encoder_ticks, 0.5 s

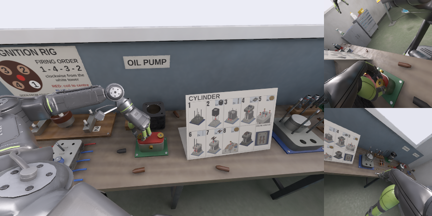R joints 5 88 40 105 91 -98 14, 364 -470 371, 0 0 -100, 100 0 0, 96, tips 15 -12 123, 21 106 124, 4 106 125, -13 107 122, -28 104 102. L joints 57 80 -66 114 115 -66 -64, 348 280 99, -1 0 -100, -2 100 0, 17, tips 21 -28 124, 25 -61 125, 5 -59 124, -10 -40 61, -21 -40 54. Torso joints 398. Base. Head 28 42. Camera 95 39 574, 66 35 -67, 47 -89 0
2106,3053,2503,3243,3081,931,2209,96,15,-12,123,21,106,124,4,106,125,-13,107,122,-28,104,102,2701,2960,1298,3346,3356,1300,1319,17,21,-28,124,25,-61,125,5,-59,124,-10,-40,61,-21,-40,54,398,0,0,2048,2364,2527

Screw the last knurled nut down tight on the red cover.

2106,3052,2503,3243,3080,930,2209,96,15,-12,123,21,106,124,4,106,125,-13,107,122,-28,104,102,2752,2876,1274,3272,3385,1133,1128,3,12,-54,114,22,-48,120,6,-51,120,-10,-41,57,-21,-41,51,398,0,0,2048,2364,2527
